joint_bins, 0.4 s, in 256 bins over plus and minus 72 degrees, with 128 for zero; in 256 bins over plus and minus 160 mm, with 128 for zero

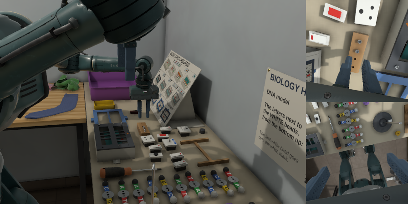R joints 120 25 -87 106 -59 97 -96, 349 -50 389, 0 0 -100, 0 -100 0, 110. L joints 49 54 -50 88 -113 93 -66, 488 359 87, 1 -1 -100, -100 2 -1, 20. Torso joints 408. Base. Camera 244 -726 562, 24 91 -35, 97 -24 4

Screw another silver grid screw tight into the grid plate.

128 128 128 128 128 128 128 255 127 127 127 126 127 125 128 47 128 128 128 128
